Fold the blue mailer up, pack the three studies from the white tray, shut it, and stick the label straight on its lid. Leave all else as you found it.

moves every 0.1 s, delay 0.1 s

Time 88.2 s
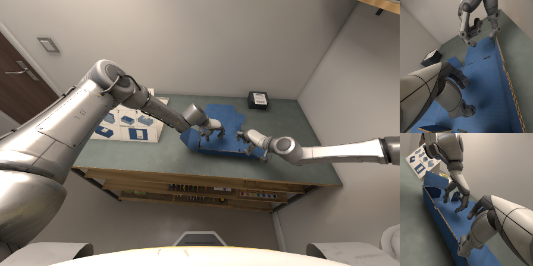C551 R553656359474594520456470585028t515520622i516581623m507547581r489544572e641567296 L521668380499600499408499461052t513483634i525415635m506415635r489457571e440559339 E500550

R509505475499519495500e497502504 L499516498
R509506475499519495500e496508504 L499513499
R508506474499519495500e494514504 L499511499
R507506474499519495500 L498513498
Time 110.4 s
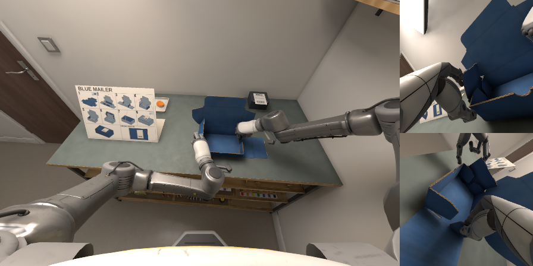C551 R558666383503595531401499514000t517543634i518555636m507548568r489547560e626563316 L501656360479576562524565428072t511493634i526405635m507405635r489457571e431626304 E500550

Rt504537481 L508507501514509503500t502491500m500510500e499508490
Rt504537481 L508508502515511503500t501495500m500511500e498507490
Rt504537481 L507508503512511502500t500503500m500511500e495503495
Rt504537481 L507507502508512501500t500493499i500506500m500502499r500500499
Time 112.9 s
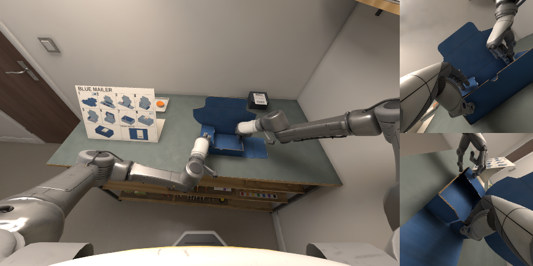C551 R558667383503595531401499514000t517543634i518555636m507548568r489547560e625564316 L509661364512580558483559421043t514477633i525416635m507421634r489456567e414616309 E500550

Rt503537481 Lt499498500
Rt503537481 L499499501497500500500t499500500i500498500m500499500r500500501
Rt503537481 L499499500494500501500t499506500i501495500m500493501r500501502
Rt503537481 L499499500492499502500t498512500i501492500m500488501r500501504e500493507
Rt503537481 L499500500491500502500t498512500m500488501
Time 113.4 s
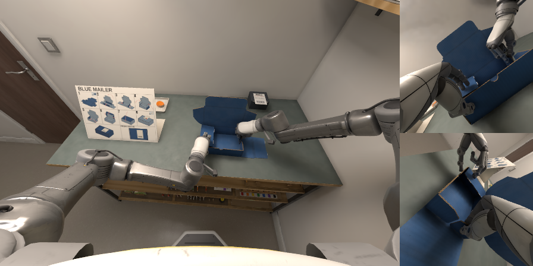C551 R558667383503595531401499514000t517543634i518555636m507548568r489547560e625564316 L509661364511583555483556419046t514479634i525414635m507419634r489456568e413615309 E500550

Rt503537481 L497500500491505502500i500496500m500490501
Rt503537481 L495499501491511502500
Rt503537481 L494498502491515503500m500496501
Rt503537481 L493499502491517503500m500499500e480469513
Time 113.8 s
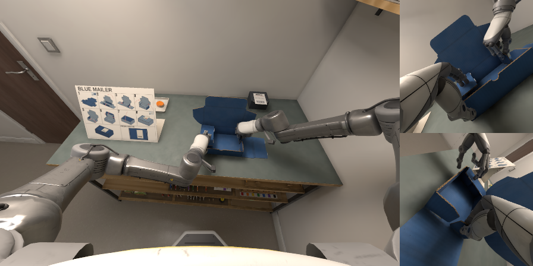C551 R558667383503595531401499514000t517543634i518555636m507548568r489547560e625564316 L508661364512589543475545414068t512490634i526408635m507405635r489457571e410610312 E500550

Rt503537481 L493500502494517502500e481471510
Rt503537481 L494500502498516501500m500502500
Rt503537481 L494501502500516501500
Rt503537481 L493502502500516500500m500503501
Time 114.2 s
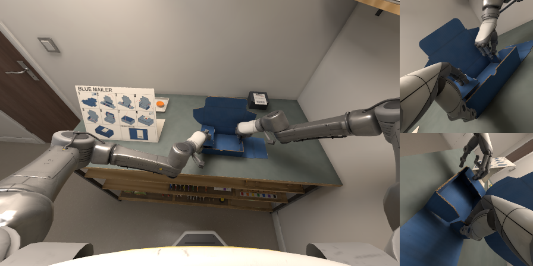C551 R558667383503595531401499514000t517543634i518555636m507548568r489547560e626564316 L506661364517593533453537420069t512491634i526407635m507404635r489457571e402599316 E500550

Rt503537481 L493502503500517500500m500504501
Rt503537481 L493502504500517500500
Rt503537481 L494502505500517499500m500504500e491492499
Rt503537481 L495502506500516499500m500504500
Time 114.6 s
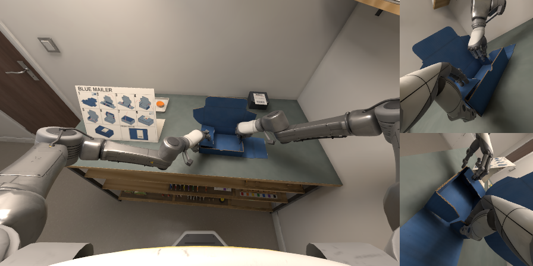C551 R558667383503595531401499514000t517543634i518555636m507548568r489547560e626564316 L504662366524593529435538434068t512491634i526407635m507405636r489457571e396594315 E500550

Rt503537481 L496502507501516500500
Rt503537481 L496502507501516500500
Rt503537481 L497502507500516500500
Rt503537481 L497502506500516500500
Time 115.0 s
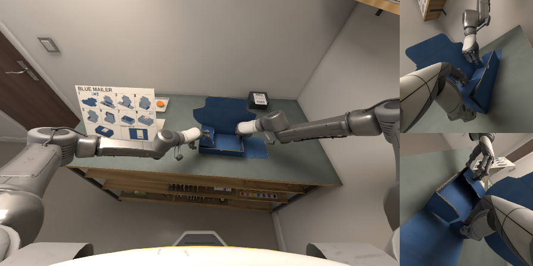C551 R558667383503595531401499514000t517543634i518555636m507548568r489547560e626564316 L503662368531592524422539452067t512491634i526407635m507408635r489457571e393593313 E500550

Rt503537481 L498501506501517499500
Rt503537481 L498501506501516499500m499500500
Rt503537481 L499501504500511500500
Rt503537481
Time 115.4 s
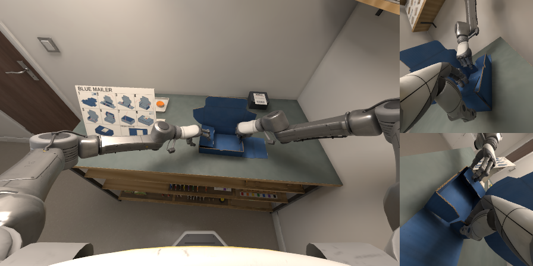C551 R558667383503595531401499514000t517543634i518555636m507548568r489547560e626564316 L502662371537591517413540473067t512491634i526407635m507409635r489457571e394597312 E500550

Rt503537481 L500501500500501500500
Rt503537481
Rt503537481 Lm501500500
Rt503537481 Lt500498500i500501500
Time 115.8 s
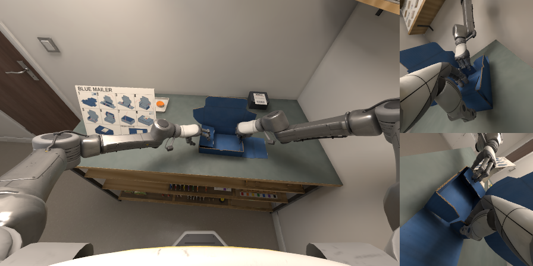C551 R558667383503595531401499514000t517543634i518555636m507548568r489547560e626564316 L502662371538591516412541477067t512491634i526407635m506408635r489457571e395597312 E500550

Rt503537481 L501500502500505500500t501495500i500504500
Rt503537481 L502500504500511500500t501494500i500505500
Rt503537481 L502500506500515499500i500505500
Rt503537481 L503499507501516499500t501495500i500499500
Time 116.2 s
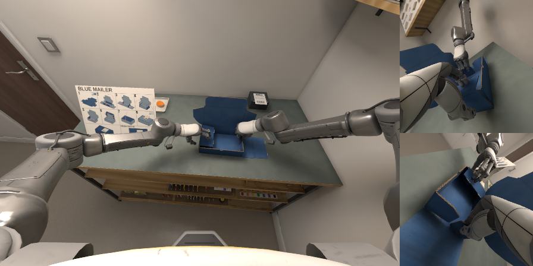C551 R558667383503595531401499514000t517543634i518555636m507548568r489547560e626564316 L503662372539591513410541483062t512487634i526410635m507408635r489457571e397598313 E500550

Rt503537481 L504499507501516499500
Rt503537481 L504499507501516499500t501496500
Rt503537481 L504499506501511498500
Rt503537480 L503499504502503497500t500497500
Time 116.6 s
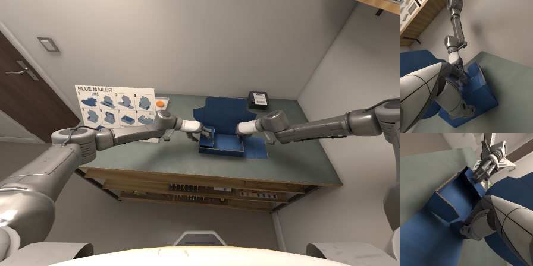C551 R558667383503595531401499514000t517543634i518555636m507548568r489547560e626564315 L504662375543590504410543506057t513482634i526409635m507408635r489457571e406598318 E500550

Rt503537480 L502502501504499503500t500497501
Rt502537481 L502505500507497512500
Rt502537481 L503506500508497517500t500501500i500501500m500501500
Rt502537481 L503507500509498518500t500495499i499505500m500504500r500500499
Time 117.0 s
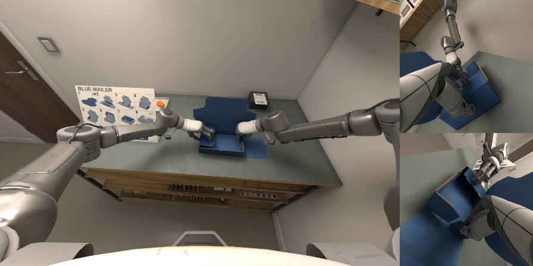C551 R558667383504595531401499514000t517543634i518555636m507548568r489547560e626564315 L506663376538592508408538510055t514479634i526408635m507408635r489457571e408596320 E500550

Rt502537480 L503507500509499518500t500494499m500505500r500499498
Rt502537480 L502507500509499518500t500495499r500499497
Rt502537480 L501506500509499517500t500495499i500504500m500503499
Rt502537480 L500506500509500516500t500496500i500504500m500503500
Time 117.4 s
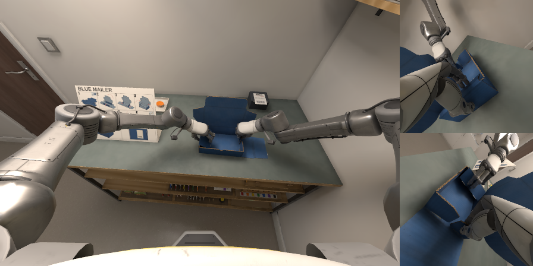C551 R558667383503595531401499514000t517543634i518555636m507548568r489547560e626564316 L506666377513597521401511511048t514476634i525412635m507412635r489456569e412581329 E500550

Rt502537481 L500506500509500515500t499497500i500504500m500502500
Rt502537481 L499506501508500513500t499497500i500504500m500502500
Rt502537481 L497504501506501509500t499497500i500505500m500502500
Rt502537481 L496502502503501505500t500497500i500504500
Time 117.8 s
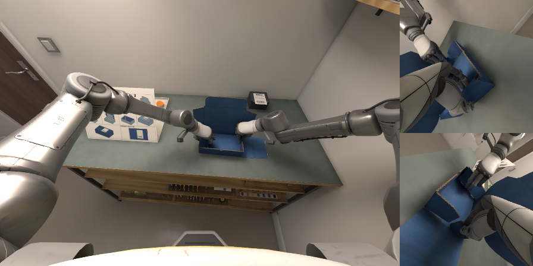C551 R558667383503595531401499514000t517543634i518555636m507548568r489547560e625564315 L505669378492594534401488510042t515473634i525414635m507415635r489456568e424564337 E500550

Rt502537481 L495501501500500503500t500497499
Rt502537480 L495501502t500498499
Rt502537480 Lt499499500
Rt502537480 Lt499499500
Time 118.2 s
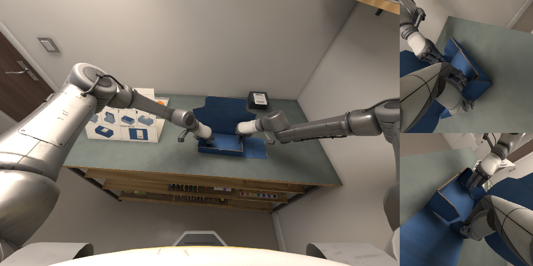C551 R558667383503595531401499514000t517543634i518555636m507548568r489547560e625564316 L503669379488593536402483510038t515470633i525415635m507417635r489456568e428561338 E500550

Rt502537480 Lt499500500
Rt502537481 L498500500t499499500
Rt502537481 Lt499499500
Rt502537481 L498499499t499499500
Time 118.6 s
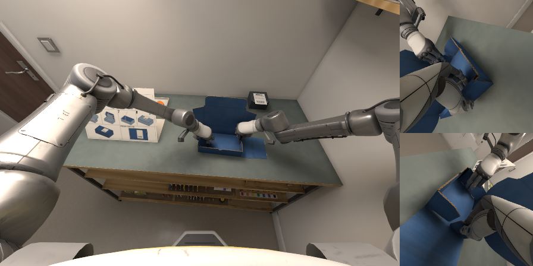C551 R558667383503595531401499514000t517543634i518556636m507548568r489547560e625564315 L503669379488593536402483510038t515470633i525415635m507417635r489456568e427561338 E500550

Rt502537480 Lt500498500i500505500m500502500
Rt502537480 Lt500497500i500506500m500503500
Rt502537480
Rt502537480 Lt500497499i500506499
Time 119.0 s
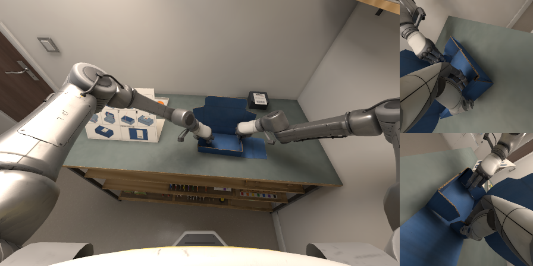C551 R558667382503595531401499514000t517543634i518556636m507548568r489547560e625564315 L503669379488593536402483510037t515469634i526415635m507418635r489456568e427560338 E500550

Rt502537480 Lt500496499i500506499m500502499
Rt502537480 Lt500495498i500506499m500503499r500500499
Rt502537480 L499499499t500494499i499506500
Rt502537480 Lt500493499i499507500m500503500
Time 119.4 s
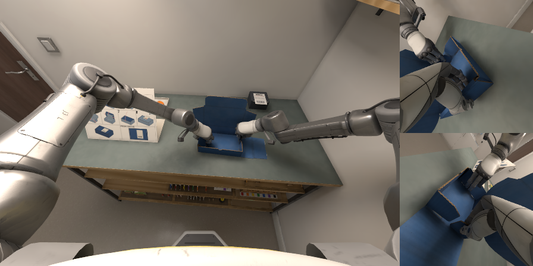C551 R558667382503595531401499514000t517543634i518556636m507548568r489547560e625564315 L503669379488593536402483510034t515469633i526417635m507420635r489456568e428560338 E500550

Rt502537480 Lt500492498r500500499
Rt502537480 Lt500490498i500508499m500504500
Rt502537480 Lt500489497i500509499m500505499r500500499
Rt502537480 Lt500488497r500500499
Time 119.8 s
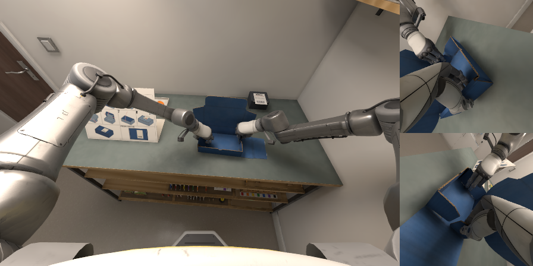C551 R558667382503595531401499514000t517543634i518556636m507548568r489547560e626564315 L503669379488593536402483510032t516468633i525418636m507421635r489456567e428560338 E500550

Rt502537480 Lt501486496i499509498m500505498
Rt502537480 Lt501485495i499509498r500499499
Rt502537480 Lt501484495i499510498m500505499r500499499
Rt502537480 Lt501483494m500505499
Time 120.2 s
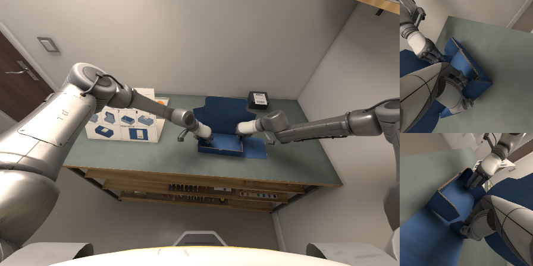C551 R558667382503595531401499514000t517543634i518556636m507548568r489547560e626564315 L503669379488593536402483510028t516466633i526421635m507424634r489456566e428560338 E500550

Rt502537480 Lt501483494i499510498m499506499r500500499
Rt502537480 Lt501481494r500500499
Rt502537480 Lt501481494i499510498m499506499
Rt502537480 Lt501479493i499511498m500507498r500500499
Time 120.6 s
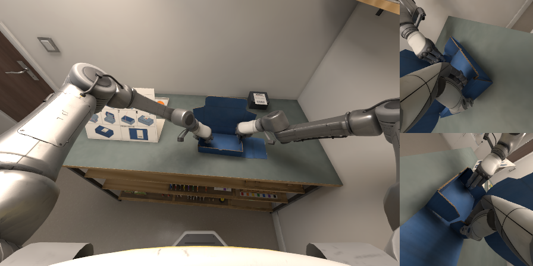C551 R558667382503595531401499514000t517543634i518556636m507548568r489547560e626564315 L503669379488593535402483510026t516465633i526423635m506425634r489455565e428560338 E500550

Rt502537480 Lt501478492i499512498r500500499
Rt502537480 Lt501476491m500508497
Rt502537480 Lt501476491i498512497m500508497r500499499
Rt502537480 Lt501475491i498513497
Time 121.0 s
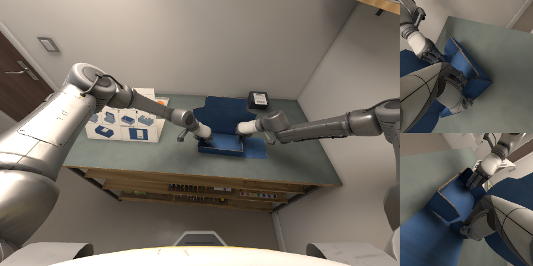C551 R558667382503595531401499514000t517543634i518556636m507548568r489547560e626564315 L503669379488593535402483510024t516465633i526424635m507426634r489455564e427560338 E500550

Rt502537480 Lt501474490m500509498r500499499
Rt502537480 Lt502473489m500509497r500500499
Rt501537480 L501499499t502472488i499514496m500510497
Rt501537480 Lt502471488r500500499
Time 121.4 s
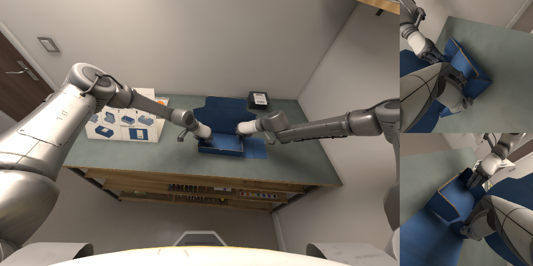C551 R558667383503595531401499514000t517543634i518555636m507548568r489547560e626564315 L503669379488593536402483510023t516464633i525425635m507427634r489454562e427560338 E500550

Rt501537480 Lt502471487
Rt501537480 L501498499t502470487i498514496m499511496r499500499
Rt501537480 Lt502470487i498515496
Rt501537480 Lt501470487
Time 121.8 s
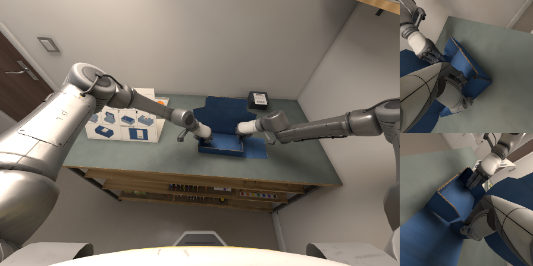C551 R558667383503595531401499514000t517543634i518555636m507548568r489547560e626564315 L503669379488593535402483510021t516463633i526425635m507427634r489454561e427560338 E500550

Rt501537480 Lt501470487r500499499
Rt501537480 Lt501470487
Rt501537480 Lt501470487
Rt501537480 Lt501470487
Rt501537480 Lt501470487
Rt501537480 Lt501470487
Rt501537480 Lt501470487
Rt501537480 Lt501470487
Rt501537480 Lt500470487
Rt501537480 Lt500470487
Rt501537480 Lt500470487
Rt501537480 Lt500470487
Rt501537480 Lt500470487
Rt501537480 Lt500470487
Rt501537480 Lt500470487
Rt501537480 Lt500470487
R499501502t501537480 Lt499470487
R500500503t501537480 Lt499471487
Rt501537480 Lt499471487
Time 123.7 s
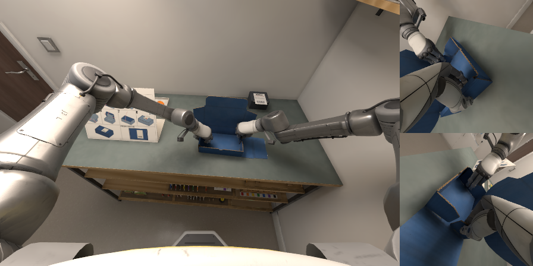C551 R558667383503595531401499514000t517543634i518555636m507548568r489547560e626564315 L503669379488593535402483510021t516463633i525425635m506427634r489453560e427560338 E500550

R500502501t501537480 Lt499471487
Rt501537480 Lt499471487
Rt501537480 Lt499471487
Rt501537480 Lt499471487
Rt501537480 Lt498471487m500510496
Rt500527488i505475489 Lt498471487
Rt499508497i501492497 Lt498471487
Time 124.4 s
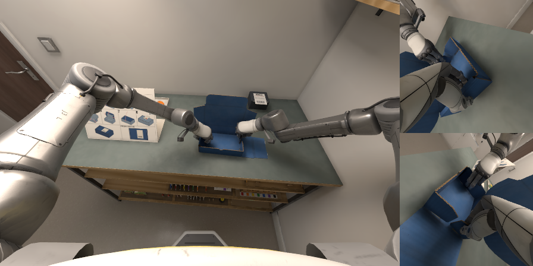C551 R558666383503595531401499514000t517543634i518556636m507548568r489547560e625563316 L503669379488593536402483510021t516463633i525425635m506427634r489453560e427560338 E500550

Rt500499500i500501500 Lt498471487
Lt498471487
Rt500501499 Lt498472487
Rt500501499i499503500 Lt498472487
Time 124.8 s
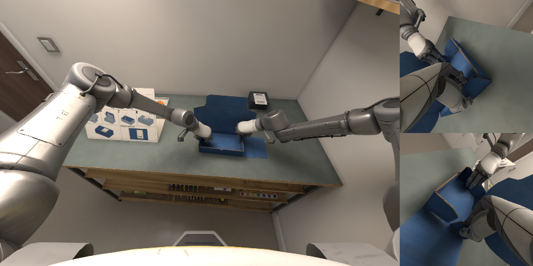C551 R558667383503595531401499514000t517539635i518555635m507548568r489547560e625563316 L503669379488593535402484510020t517462633i525425635m507427634r489453560e427560337 E500550

Rt500500499i499509501 Lt497472487
Rt499496499i498516500m500499504r500498504 Lt497472487
Rt499492499i498519499m500498507r500497507 Lt497473487m500511496
Rt498489500r500497507 Lt497473488
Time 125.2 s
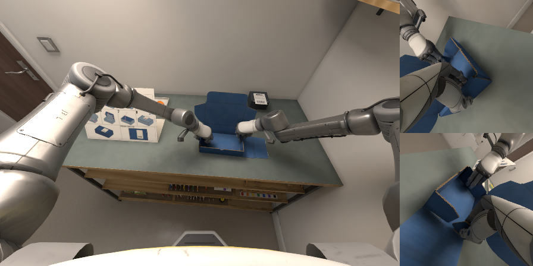C551 R558667383503595531401499514002t516537634i517563637m507548570r489545562e625564316 L503669379488593535402484511020t517462632i526425635m507427634r489453560e427560337 E500550

Rt498490500i499509499m500500503r500499506 Lt497473488
Rt499494501m500500502r500500504 Lt497473488
Ri500501501m500500502r500500503 Lt496473488
Rt500500501m500500502 Lt496473488
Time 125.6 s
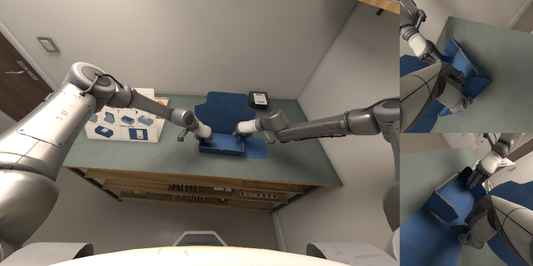C551 R558667383503595531401499514019t514526634i516576635m507546575r489543570e625564316 L503669379488593536402484510020t517462632i526425635m507427634r489453560e427560337 E500550

Rt500501500m500500502r500500501 Lt496473488
Ri500499500m500500502 Lt496473488
R499495499m500500502 Lt496473488
R499482499m500500502 Lt496473488
R500470498499501501500m500500502 Lt496473488
R502471497496505505500m500501502 Lt496473488
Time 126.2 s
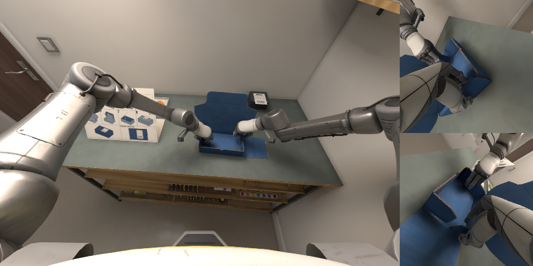C551 R558664383503595531401499514018t515527634i516576636m507546578r489543571e625561315 L503669379488593535402484510020t517462632i526425635m507427634r489453560e427560337 E500550

R505479495493508509500 Lt495473488
R507489494491510511500 L499499499t495473488
R508495495491511512500 Lt495473488
R508498494491511512500 Lt495473488
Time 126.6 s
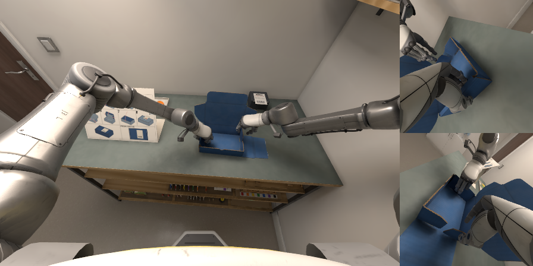C551 R560655382496597522404490525018t515527634i516576636m507547580r489543571e629555312 L503669379488593536402484510020t517462632i526425635m507427634r489453560e427560337 E500550

R507498493491511513500 Lt495473488
R507498493491511513500 Lt495473488
R508498493491511512500 Lt495474488i498516495
R507498493492511512500 Lt495474488
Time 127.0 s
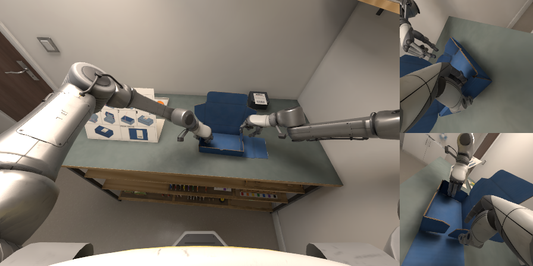C551 R563654379480597510412478543018t515527634i516575636m507547580r489543571e634560306 L503669379488593536402484510020t517462632i526425635m507427634r489453560e427560337 E500550

R507498493492511512500 Lt494474488
R508499493491511512500 Lt494474488
R507499493491511512500 Lt494474488
R507499493491512512500 Lt494474488
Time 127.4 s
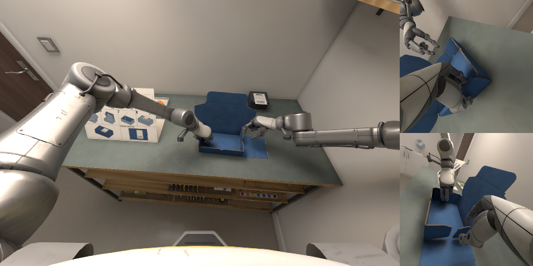C551 R566654376464593501426470560018t515527634i516575636m507547580r489543571e638564301 L503669379488593536402484510020t517462632i526425635m507427634r489453560e427560337 E500550

R506499494491512513500 Lt494474488
R505501495491511512500 Lt494474488
R504503496491511512500 Lt494474488
R502505498492511512500 Lt494474488
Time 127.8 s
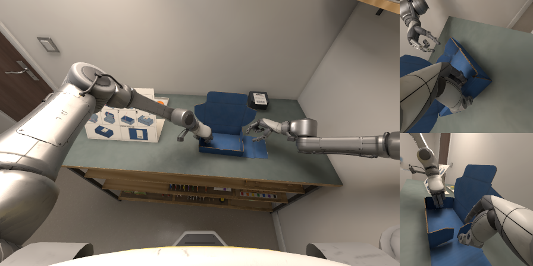C551 R568654374447585496443468576018t515527634i516575636m507547580r489543571e641568296 L503669379488593536402484510020t517462632i526425635m507427634r489453560e427560337 E500550

R500507499492511512500 Lt493474488
R499508499491511512500 Lt493474488
R499507499491511512500 Lt493474488
R500507499491512512500 Lt493474488
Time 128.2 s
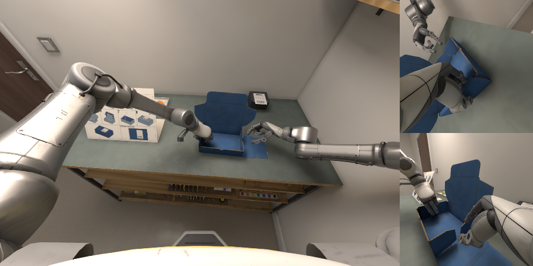C551 R568656374432573495462471588018t515527634i516575636m507547580r489543571e641574292 L503669379488593536402484510020t517462632i526425635m507427634r489453560e427560337 E500550

R500507499491512512500 Lt493474488
R499507498491511512500 Lt493474488
R499507498491511512500 Lt493474488
R499508499491512512500 Lt492474488
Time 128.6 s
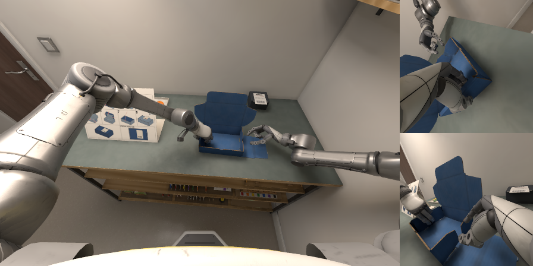C551 R568659374419559498482479596018t515527634i516575636m507547580r489543571e641581289 L503669379488593536402484510020t517462632i526425635m507427634r489453560e427560337 E500550

R499508499491512512500 Lt492474488
R499507498492511512500 Lt492474488
R499506498492511511500 Lt492474488
R498505498493509509500 Lt492474488
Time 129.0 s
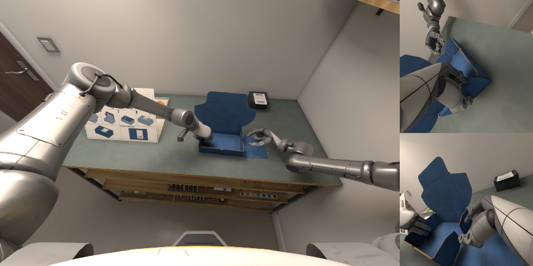C551 R568662374410543506502491600018t515527634i516575636m507547580r489543571e641588285 L503669379488593536402484510020t517462632i526425635m507427634r489453560e427560337 E500550

R498503498495507507500 Lt492474488
R499502499 Lt492474488
R499500499 Lt492474488
R499499499500500500500 Lt491474488
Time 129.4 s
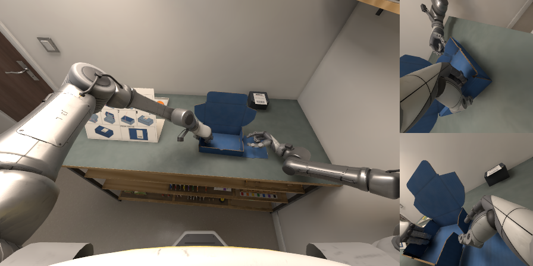C551 R568664374407534512512500599018t515527634i516575636m507547580r489543571e640593282 L503669379488593536402484510020t517462632i526425635m507427634r489453560e427560337 E500550

Lt491474488
Lt491474488
Lt491474488
Lt491474488m500510496
R498498498 Lt491474488
R497497498 Lt491475488
R498497498 Lt491475488
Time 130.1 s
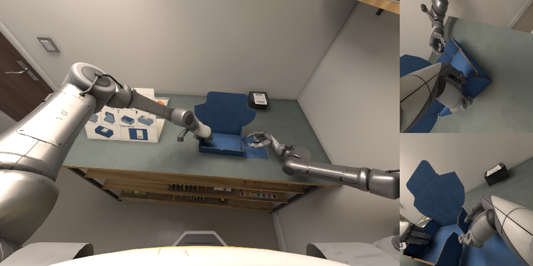C551 R567664374407534512512500599018t515527634i516575636m507547580r489543571e640593281 L503669379488593536402484510020t517462632i526425635m507427634r489453560e427560337 E500550

Lt491475488
Lt491473488i498517495m500512496
Lt491473488
Rt500498500i500502500 Lt491473488
Rt497485502i500518499m499502507r500500505 Lt491473488
Rt494462498i500544491m497525533r498509528 Lt491473488
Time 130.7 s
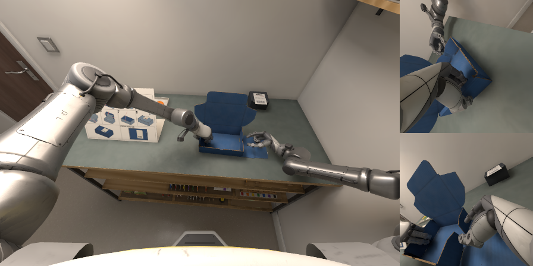C551 R567663374407534512512500599019t515526634i516576636m507547580r489543571e641593281 L503669379488593536402484510019t517462632i526426635m507427634r489453560e427560337 E500550

Rt493447488i503554482m497566540r497547549 Lt491473488
Rt494453483i508545480m500583526r497587535 Lt491473488
Rt497469483i508524486m502566502r498588509 Lt491473488
Ri506512491m502533492r502550492 Lt491473488
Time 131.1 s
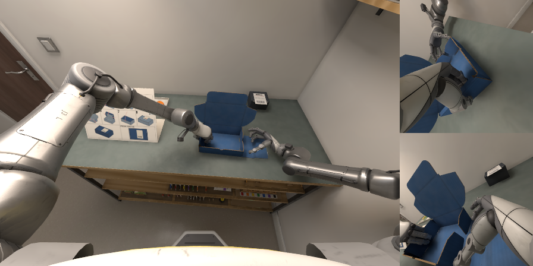C551 R567663374407534512512500599104t507478627i519630621m504605623r484585621e641593281 L503669379488593536402484510019t517462632i526426635m507427634r489453560e427560337 E500550

Rm501516492r503516493 Lt491473488
Rr503508495 Lt491473488
Lt491473488
Lt491473488
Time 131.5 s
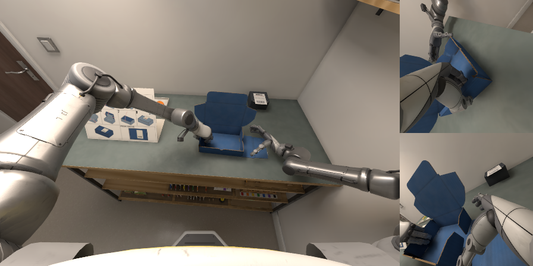C551 R567663374407534512512500599104t506465620i525642612m506641613r488638612e641593281 L503669379488593536402484510019t517462632i526426635m507427634r489453560e427560337 E500550

Rt500498497 Lt491473489
Lt491473489
Lt491473488
R498499499 Lt491473488
R494501500 Lt491473488
R490503500 Lt491473488
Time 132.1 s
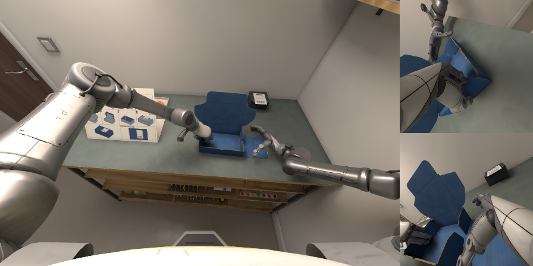C551 R567663374407534512512500599104t506461614i525642612m506643612r488643609e641593281 L503669379488593536402484510019t517462632i526426635m507427634r489453560e427560337 E500550

R488504500 Lt491473488
R488505500 Lt491473488
R488505501 Lt491473488
R488504501 Lt491473488
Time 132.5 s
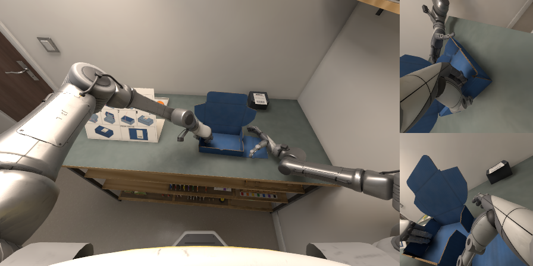C551 R563665375407534512512500599104t506461614i525642612m506643612r488643609e639596282 L503669379488593536402484510019t517462632i526426635m507427634r489453560e427560337 E500550

R492502500 Lt491473488
Lt491473488
Lt491473488
Lt491473488
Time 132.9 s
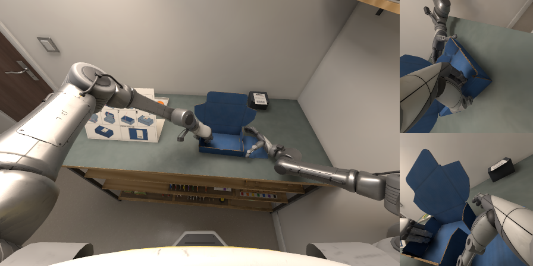C551 R560667375407534512512500599104t506461614i525642612m506643612r488643609e637599282 L503669379488593536402484510019t517462632i526426635m507427634r489453560e427560337 E500550

R498499499 Lt491473488i499516495
R495499499 Lt491473488
R492499500 Lt491473488
R490498501 Lt491473488
R490498501 Lt491473488
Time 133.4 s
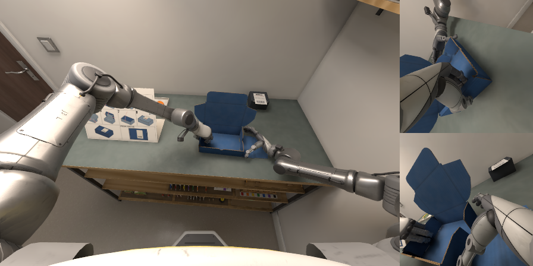C551 R559667375407534512512500599104t506461614i525642612m506643612r488643609e636600282 L503669379488593536402484510019t517462632i527426635m508427634r489453560e427560337 E500550

R490498501 Lt491473488
R490499501 Lt491473488
R493499499 Lt491473488
Lt491473488
